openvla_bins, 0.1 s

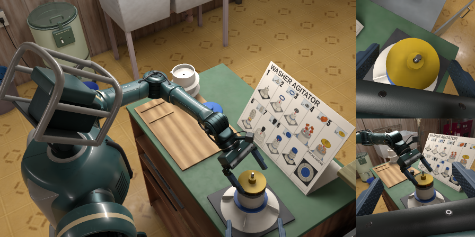R 185 259 944, 8 -67 74, 98 -8 -18, 110. L 234 187 1233, 56 82 15, -68 55 -48, 110. Base. Camera 1202, -8 -70 -71

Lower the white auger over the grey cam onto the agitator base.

128 128 128 128 128 128 255 127 126 127 128 128 128 255 128 128 128
